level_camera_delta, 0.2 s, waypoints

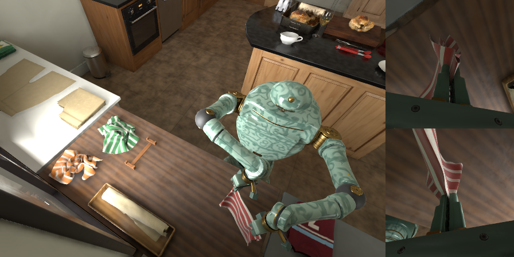R 222 920 315, -21 98 -7, -94 -22 -26, 2. L 275 927 138, -20 98 -7, -94 -21 -25, 4. Base. Camera 1920, 1 81 58, 100 -2 0

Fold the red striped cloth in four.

R484500477496487506502 L505500483497487506499 B500500500
